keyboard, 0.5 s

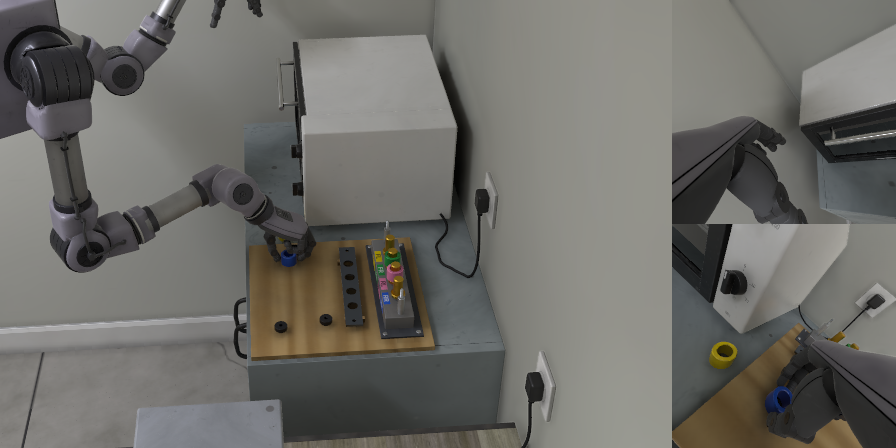R -107 1332 1698, 0 100 0, 97 0 25, 34, tips 15 22 124, 23 72 125, 5 71 126, -11 40 66, -27 38 59. L -241 1026 2212, 0 100 0, -82 0 -57, 96, tips 15 12 123, 26 -105 124, 5 -106 125, -16 -106 122, -40 -102 103. Base. Camera 1354, 0 59 80, 100 0 0

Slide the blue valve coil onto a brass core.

R> a1 f1 x22 thumb 1 7 -2 index 0 -2 -1 middle 0 -2 -1 ring 0 0 -3 little 0 0 -2
